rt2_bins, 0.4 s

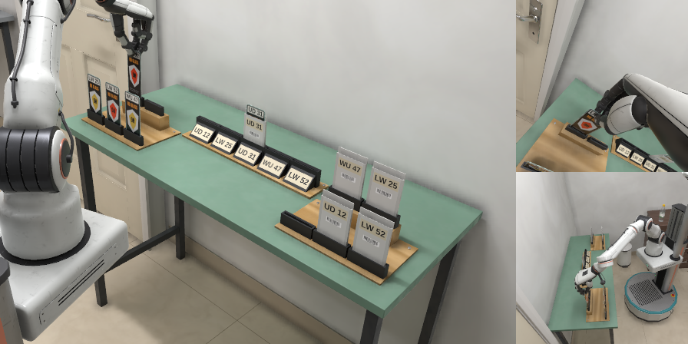R 803 291 226, 7 -2 -100, 95 -31 8, 0, tips 21 58 176, 32 75 177, 8 74 178, -14 60 81, -29 54 76. Base. Camera -580 -690 770, 81 32 -50, 39 -92 5

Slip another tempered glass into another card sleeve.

0 128 128 144 128 128 128 255 128 128 128 128 128 128 128 128 128 128 128 128 128 128 128 128 128 128
